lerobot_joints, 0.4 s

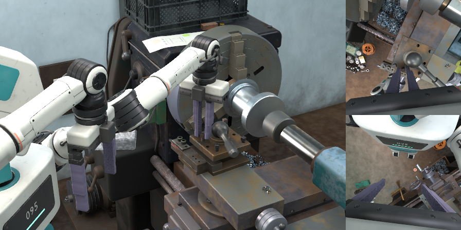R joints 153 3 -102 73 -28 103 -110, 304 28 383, 0 0 -100, 0 100 0, 128. L joints 127 -8 93 77 55 100 9, 409 487 273, 0 0 -100, 98 -17 0, 19. Torso joints 378. Camera 785 -868 1113, -28 83 -49, 95 32 -1
{"right_j1.pos": 152.9, "right_j2.pos": 3.3, "right_j3.pos": -102.0, "right_j4.pos": 72.6, "right_j5.pos": -27.9, "right_j6.pos": 103.0, "right_j7.pos": -110.3, "right_grip.pos": 100, "left_j1.pos": 126.9, "left_j2.pos": -8.4, "left_j3.pos": 93.1, "left_j4.pos": 77.0, "left_j5.pos": 54.6, "left_j6.pos": 100.3, "left_j7.pos": 9.0, "left_grip.pos": 15, "t1.pos": 378.2}

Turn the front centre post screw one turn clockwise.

{"right_j1.pos": 152.9, "right_j2.pos": 3.3, "right_j3.pos": -102.0, "right_j4.pos": 72.6, "right_j5.pos": -27.9, "right_j6.pos": 102.9, "right_j7.pos": -110.3, "right_grip.pos": 100, "left_j1.pos": 126.9, "left_j2.pos": -8.3, "left_j3.pos": 93.1, "left_j4.pos": 76.9, "left_j5.pos": 54.6, "left_j6.pos": 100.3, "left_j7.pos": 9.0, "left_grip.pos": 13, "t1.pos": 378.2}
